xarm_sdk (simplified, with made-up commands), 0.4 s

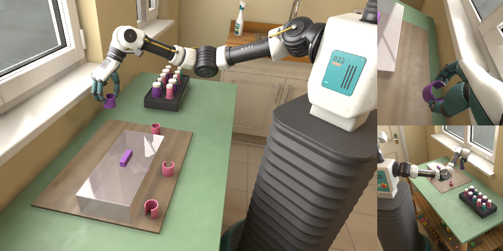R 516 -587 170, 0 1 -100, 98 20 0, 39, tips 16 18 124, 24 72 125, 6 73 125, -10 43 56, -22 42 51. Base. Camera 823 247 616, -54 -64 -55, -79 62 5
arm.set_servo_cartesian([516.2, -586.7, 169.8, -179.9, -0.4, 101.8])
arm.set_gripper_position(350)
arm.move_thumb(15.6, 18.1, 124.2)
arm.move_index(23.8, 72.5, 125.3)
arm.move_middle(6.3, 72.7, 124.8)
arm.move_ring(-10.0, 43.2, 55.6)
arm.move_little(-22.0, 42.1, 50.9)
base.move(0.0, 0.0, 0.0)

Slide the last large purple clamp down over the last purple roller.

arm.set_servo_cartesian([514.7, -587.6, 170.2, -180.0, -0.4, 101.8])
arm.set_gripper_position(217)
arm.move_thumb(16.3, 29.8, 122.3)
arm.move_index(23.0, 66.3, 124.2)
arm.move_middle(6.2, 66.7, 123.2)
arm.move_ring(-10.1, 43.5, 55.4)
arm.move_little(-21.6, 42.2, 51.0)
base.move(-62.7, -42.6, -10.7)
